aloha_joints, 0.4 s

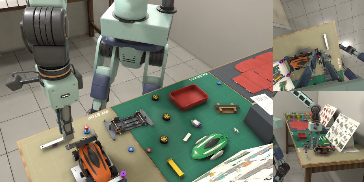R joints 26 47 34 88 -31 54 -117, 589 -30 100, 0 0 -100, -71 -70 0, 18. Torso joints 364. Base. Camera 951 201 576, -76 -12 -64, -21 97 6
[0.446, 0.827, 0.593, 1.529, -0.534, 0.946, -2.040, 0.13, 0.364, 0.000, 0.000, 0.000]

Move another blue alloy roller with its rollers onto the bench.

[0.522, 0.737, 0.609, 1.771, -0.560, 0.811, -1.992, 0.00, 0.365, 0.000, 0.000, 0.000]
